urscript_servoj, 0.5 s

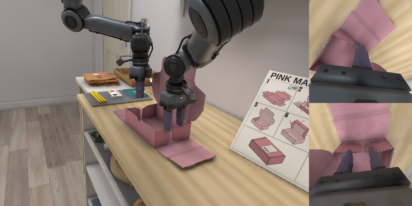R joints 26 30 -73 92 -55 -52 25, 310 -97 71, 7 7 -100, -98 -15 -8, 44. L joints 4 27 -38 100 -76 -63 63, 289 144 103, 1 -5 -100, 79 62 -3, 0. Torso joints 638. Base. Camera -92 -693 402, 45 83 -34, 89 -46 6
servoj([0.4536, 0.5248, -1.2774, 1.6135, -0.9581, -0.9008, 0.4304]) # right
rq_move(136) # right
servoj([0.0727, 0.4726, -0.6660, 1.7369, -1.3212, -1.1068, 1.1069]) # left
rq_move(255) # left
set_torso([0.638])
set_base([0.000, 0.000, 0.0000])

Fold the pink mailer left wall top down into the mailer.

servoj([0.4465, 0.5209, -1.2927, 1.5890, -0.9384, -0.8936, 0.4114]) # right
rq_move(131) # right
servoj([-0.0826, 0.5295, -0.4694, 1.7182, -1.2014, -1.1164, 1.4339]) # left
set_torso([0.637])
set_base([0.000, 0.000, 0.0002])
